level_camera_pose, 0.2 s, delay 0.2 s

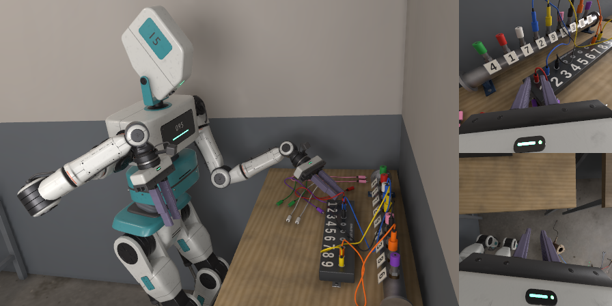R -230 610 1025, 22 97 -11, -45 0 -89, 27. L 314 788 1385, 59 50 -63, -73 0 -68, 27. Base. Camera 1659, -4 39 92, 99 11 0
R442652506522597489455500411027 L579697596559550437427500432027 B500500500

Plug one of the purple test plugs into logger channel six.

L576678605562550440430500428027
